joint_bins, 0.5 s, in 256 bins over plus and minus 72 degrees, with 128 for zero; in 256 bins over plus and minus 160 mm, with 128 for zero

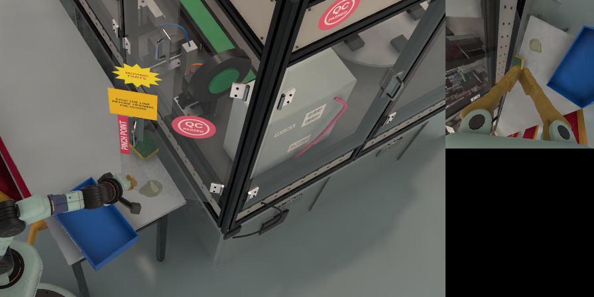R joints 59 11 93 30 45 -122, 328 -299 256, 57 -28 -77, -53 59 -61, 0. Torso joints 622. Camera -408 -504 1963, 47 -2 -88, 16 -98 10

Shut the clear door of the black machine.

106 146 121 110 91 128 3 128
